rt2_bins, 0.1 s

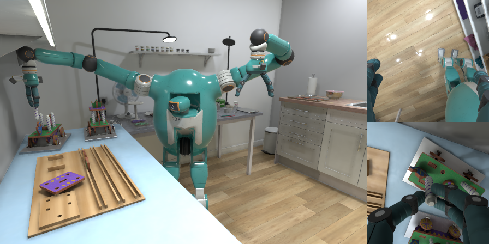R 246 -738 237, -2 -1 -100, -65 -76 2, 7, tips 0 -11 145, 12 12 146, -12 13 147. L 316 313 299, 0 0 -100, 0 -100 0, 126, tips 0 75 145, 12 -74 147, -12 -74 147. Base. Camera 1286 15 414, -97 -2 -25, -2 100 0

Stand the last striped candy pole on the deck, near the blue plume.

0 123 122 117 129 128 118 255 128 128 128 128 128 128 128 128 128 128 128 128 128 128 128 0 128 128 128 128 128 128 128 128 128 128 128 128
